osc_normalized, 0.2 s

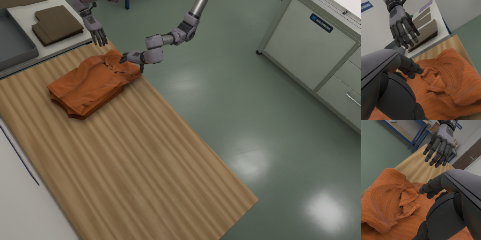R 552 -136 171, 2 18 -98, 11 98 18, 96, tips 15 -10 124, 26 103 125, 5 106 125, -16 105 122, -40 102 103. L 552 141 174, 3 -18 -98, -12 98 -18, 96, tips 15 11 123, 26 -103 125, 5 -106 125, -16 -105 122, -39 -101 104. Base. Camera 1352 894 1362, -50 -24 -84, -63 76 16

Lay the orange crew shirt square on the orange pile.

[-0.027, -0.012, -0.050, 0.111, -0.026, -0.047, -0.67, 0.000, 0.045, -0.004, -0.005, -0.045, -0.004, 0.000, -0.042, 0.000, 0.004, -0.042, -0.003, 0.008, -0.031, 0.016, -0.035, 0.003, -0.048, -0.113, -0.022, 0.048, -0.78, 0.000, -0.043, 0.004, -0.005, 0.042, 0.001, 0.000, 0.042, 0.000, 0.004, 0.042, -0.003, 0.007, 0.030, 0.012, 0.000, 0.000, 0.000]
